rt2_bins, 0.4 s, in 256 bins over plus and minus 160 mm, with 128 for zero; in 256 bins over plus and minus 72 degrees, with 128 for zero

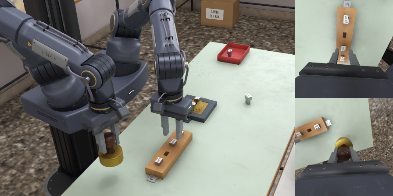R 447 -337 123, 0 0 -100, -12 -99 0, 35. L 521 -150 69, -1 0 -100, -99 -14 0, 32. Base. Camera 1064 -891 782, -55 64 -54, 79 61 -7

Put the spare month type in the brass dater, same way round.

0 128 128 128 128 128 128 197 128 128 125 128 128 128 181 128 128 128
